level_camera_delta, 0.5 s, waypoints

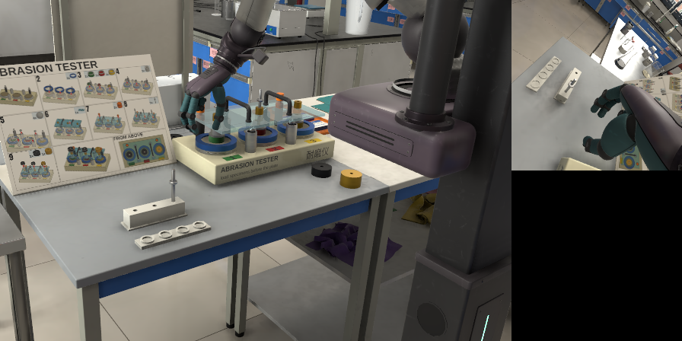R -93 411 1231, 1 100 0, -84 1 -54, 40, tips 15 19 124, 24 74 125, 6 74 125, -10 40 66, -21 39 60. Base. Camera 584, 2 39 92, 100 -6 0

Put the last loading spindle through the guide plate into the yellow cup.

R443550390500472501501t500500500i500500500m500500500r500500500l500500500 B500500500
